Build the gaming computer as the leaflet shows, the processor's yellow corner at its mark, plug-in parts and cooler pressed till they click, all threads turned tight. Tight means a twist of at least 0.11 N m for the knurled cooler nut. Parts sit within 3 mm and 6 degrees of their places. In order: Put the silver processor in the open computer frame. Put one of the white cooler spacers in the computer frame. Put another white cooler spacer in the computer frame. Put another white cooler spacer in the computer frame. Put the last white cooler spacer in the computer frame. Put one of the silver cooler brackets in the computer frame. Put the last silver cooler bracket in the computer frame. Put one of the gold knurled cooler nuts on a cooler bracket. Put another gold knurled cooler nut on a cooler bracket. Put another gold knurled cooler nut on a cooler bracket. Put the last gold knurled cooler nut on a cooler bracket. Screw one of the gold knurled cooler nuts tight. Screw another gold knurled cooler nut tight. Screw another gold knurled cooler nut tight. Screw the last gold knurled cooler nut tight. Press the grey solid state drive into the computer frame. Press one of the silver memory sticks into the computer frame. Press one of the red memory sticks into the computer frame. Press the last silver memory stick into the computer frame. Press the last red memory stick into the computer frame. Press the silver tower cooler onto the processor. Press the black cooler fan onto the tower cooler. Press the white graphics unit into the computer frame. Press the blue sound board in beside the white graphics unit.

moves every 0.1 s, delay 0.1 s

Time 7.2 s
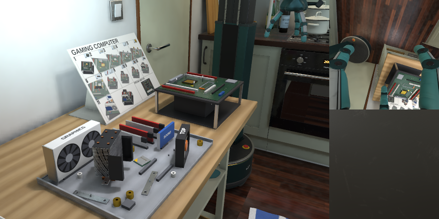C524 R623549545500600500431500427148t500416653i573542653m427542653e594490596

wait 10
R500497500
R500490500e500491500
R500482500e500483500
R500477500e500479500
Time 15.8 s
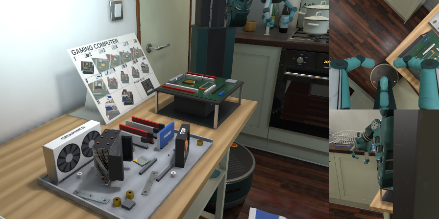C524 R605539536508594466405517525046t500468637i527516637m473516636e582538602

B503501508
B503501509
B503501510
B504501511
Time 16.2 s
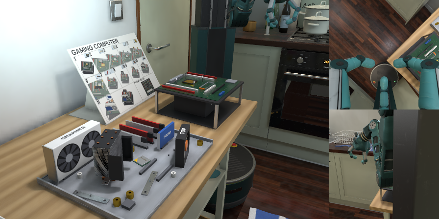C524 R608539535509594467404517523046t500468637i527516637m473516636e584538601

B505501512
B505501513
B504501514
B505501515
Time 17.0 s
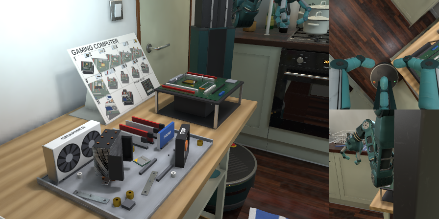C524 R619539535512594467402517514046t500468637i527516637m473516636e589538598

B505501517
B505501518
B506501518
B506501518
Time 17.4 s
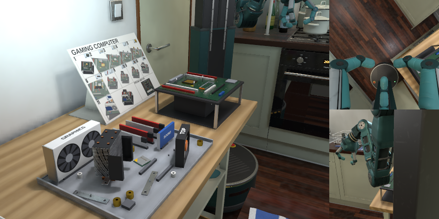C524 R626539535513594468402517509046t500468637i527516637m473516636e592538597

B506501518
B505501517
B505501516
B505501515
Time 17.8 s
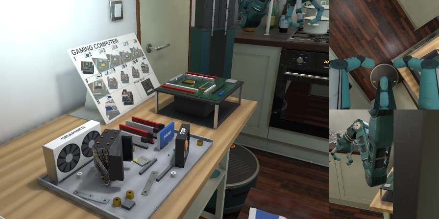C524 R632539535515594469402517504046t500468637i527516637m473516636e595538595

B505501515
B504501514
B504501513
B504501512
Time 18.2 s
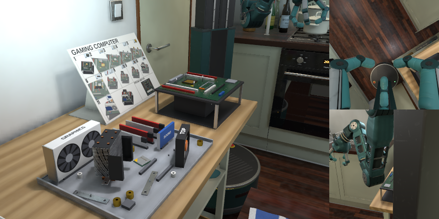C524 R637539536516594470401517500046t500468637i527516637m473516636e598538594

B503501511
B503501509
B502501508
B502501506
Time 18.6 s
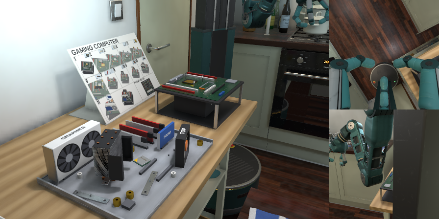C524 R641539536517594470402517497046t500468637i527516637m473516636e600538593

B501501505
B501501504
hold
hold
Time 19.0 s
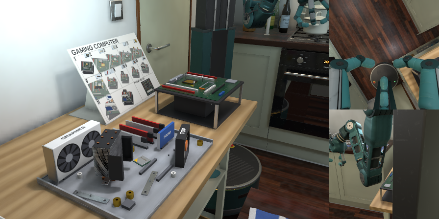C524 R642539536518594470402517496046t500468637i527516637m473516636e601538593

hold
B500500500
hold
hold
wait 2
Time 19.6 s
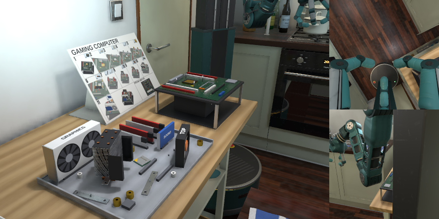C524 R642539536518594470402517496046t500468637i527516637m473516636e601538593

hold
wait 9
B500500501
B500500503
B500500504
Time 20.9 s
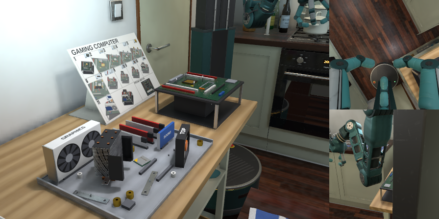C524 R642539536518594470402517496046t500468637i527516637m473516636e601538593

hold
hold
hold
hold
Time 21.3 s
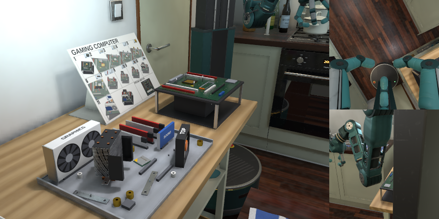C524 R643539537518594470402517495046t500468637i527516637m473516636e601538593

hold
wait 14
B497500508
B491500522
B483499540
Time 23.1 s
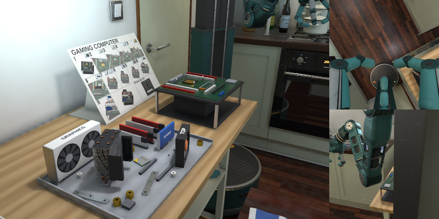C524 R644539538518594471402517494046t500468637i527516637m473516636e601538593

R500499503 B477499556
B473498567
B470498574
B469498576
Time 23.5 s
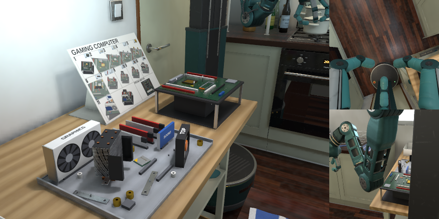C524 R652539557522594474404517479046t500468637i527516637m473516636e601538603

R500500500 B471498574
R500500499 B474498568
B478498555
B484499538
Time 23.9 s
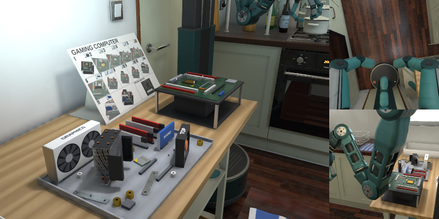C524 R658539581527594478410517461046t500468637i527516637m473516636e600538617

B491499521
R500501497 B501499510
B513499511
B527500522
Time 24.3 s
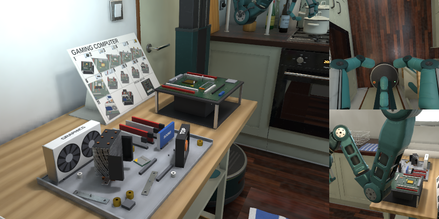C524 R660539588529594480412517455046t500468637i527516637m473516636e599538622

B540500535
R506502499 B550501545
B558502553
B563502560
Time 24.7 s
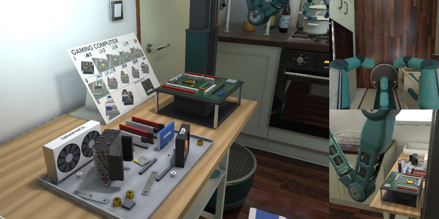C524 R682539590531594484418517446046t500468637i527516637m473516636e614538618

B566503561
R500500501 B564503561
B560503557
B552502549
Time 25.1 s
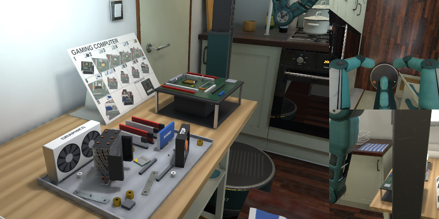C524 R715539598533594489428517432046t500468637i527516637m473516636e643538614

B543501540
B531501529
B518500518
R496498499 B507500505
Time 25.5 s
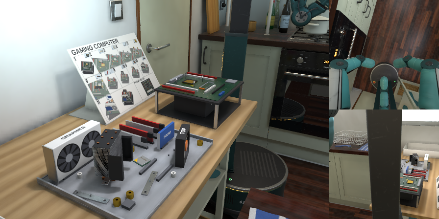C524 R734539606533594493436517425046t500468637i527516637m473516636e663538614

B502500496
B504500491
B507500487
B510500483
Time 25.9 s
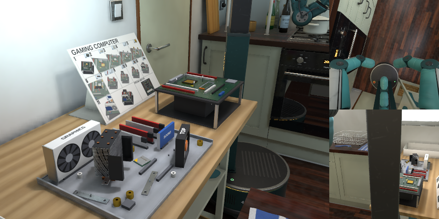C524 R734538605534594492435517426046t500468637i527516637m473516636e665538614

B513500480
B516500476
B518499472
B521499468
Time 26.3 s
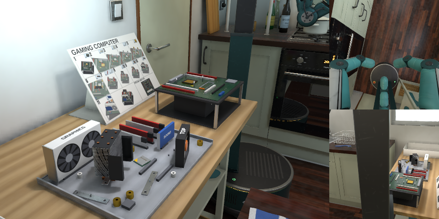C524 R739539597533594490431517430046t500468637i527516637m473516636e669538610

R499500499 B524499466
B526499463
B528499458
B531499454
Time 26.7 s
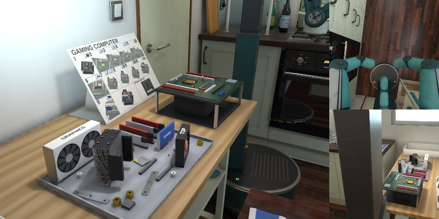C524 R745539582532594487424517438046t500468637i527516637m473516636e677538603

B533498451
B535498447
B538498444
B540498442
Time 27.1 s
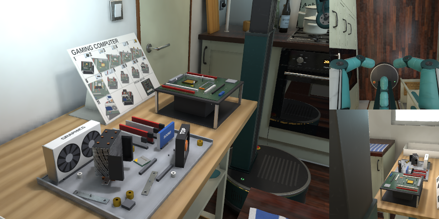C524 R750539561530594482415517450046t500468637i527516637m473516636e686538592

B542497437
B543497434
B545497432
B547497431
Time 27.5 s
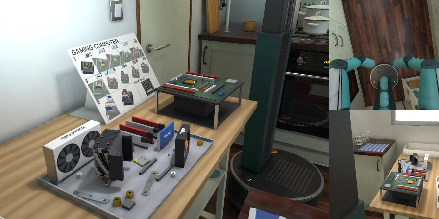C524 R753539533526594477407517466046t500468637i527516637m473516636e695538577

R499500499 B549496427
B550496425
B552496423
B553496422
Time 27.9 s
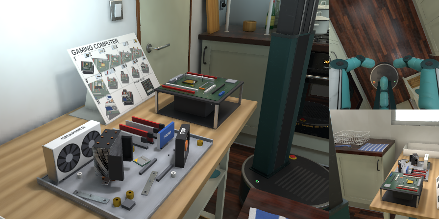C524 R749539501520594472402517487046t500468637i527516637m473516636e702538557

B555496418
B555495417
B556495415
B557495415
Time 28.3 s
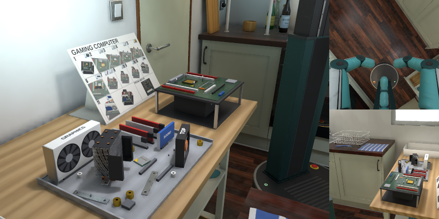C524 R736539468513594468402517511046t500468637i527516637m473516636e705538533

B559495415
B559495413
B560494411
B559494410
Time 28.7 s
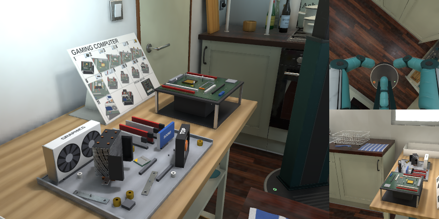C524 R715539436504594466408517535046t500468637i527516637m473516636e701538508

R498499500 B560494411
B560494412
B560494412
B560494412
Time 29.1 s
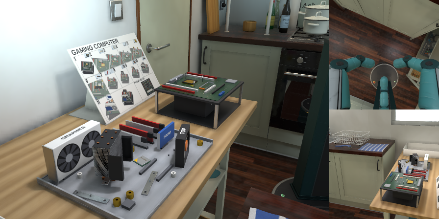C524 R685539411495594466421517559046t500468637i527516637m473516636e690538483

B559494414
B559494414
R499500501 B559495415
B558495418
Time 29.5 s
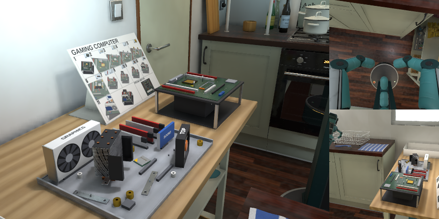C524 R649539394486594468440517578046t500468637i527516637m473516636e674538462

B558495417
B557495417
B556495420
B555496421
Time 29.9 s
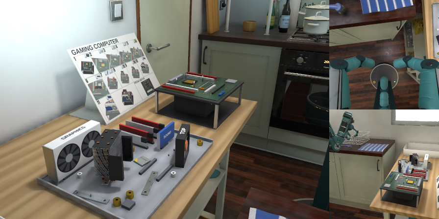C524 R612539387478594473461517591046t500468637i527516637m473516636e653538447

B554496424
B552496426
B551496426
B549497430
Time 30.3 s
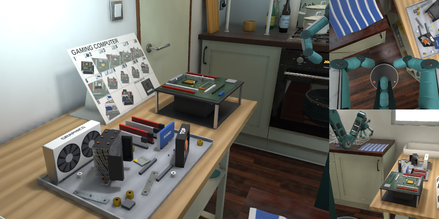C524 R577539390473594479484517597046t500468637i527516637m473516636e631538438

B548497432
B546497434
B545497435
B543497439
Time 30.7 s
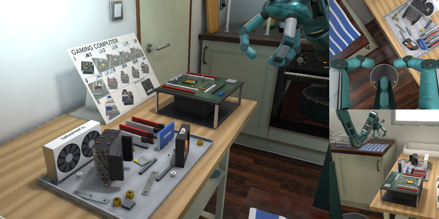C524 R547539399469594485505517598046t500468637i527516637m473516636e609538435

B541498442
B539498446
B537498448
R501500500 B534498450
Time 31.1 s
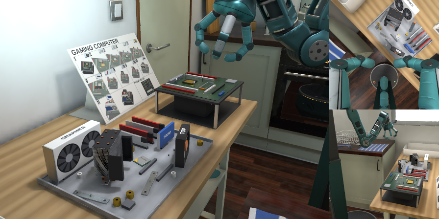C524 R523539412467594491522517596046t500468637i527516637m473516636e591538436

B532499454
B530499459
B528499462
B526499464
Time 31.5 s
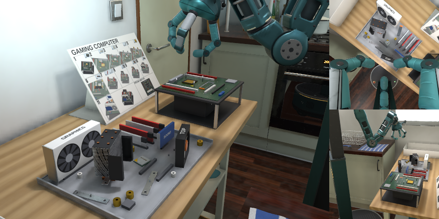C524 R507539424466594496535517592046t500468637i527516637m473516636e577538439

B523499468
B520500472
R501499500 B518500474
B515500477
